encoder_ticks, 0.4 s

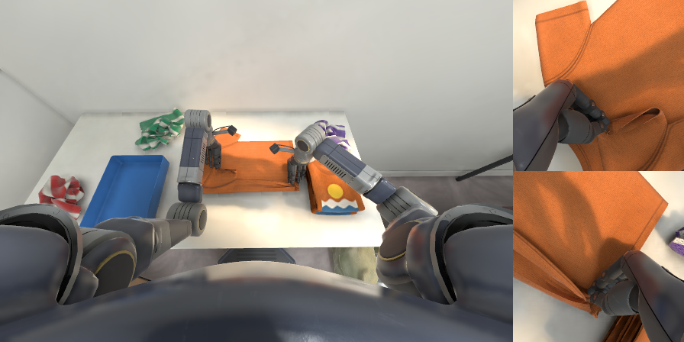R joints 46 46 -89 93 45 -92 44, 389 -144 22, -58 0 -81, 81 0 -58, 0, tips 14 44 124, 22 50 126, 5 53 126, -13 47 122, -28 49 109. L joints -6 28 3 77 -2 -104 3, 461 167 25, -59 0 -81, -81 -1 59, 0, tips 14 -44 124, 22 -48 125, 4 -52 126, -13 -47 122, -28 -49 109. Torso joints 618. Base. Head 0 62. Camera 98 0 660, 47 0 -88, 0 -100 0
2576,2567,1040,3105,2555,1000,2553,0,14,44,124,22,50,126,5,53,126,-13,47,122,-28,49,109,1981,2369,2082,2919,2030,870,2086,0,14,-44,124,22,-48,125,4,-52,126,-13,-47,122,-28,-49,109,618,0,0,2048,2047,2753

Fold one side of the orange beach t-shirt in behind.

2571,2568,1042,3101,2556,1001,2553,0,20,80,103,18,29,115,5,41,120,-13,47,122,-27,49,110,1983,2382,2082,2900,2029,876,2085,0,20,-80,103,19,-27,115,5,-40,120,-13,-47,122,-28,-49,109,618,0,0,2048,2047,2752
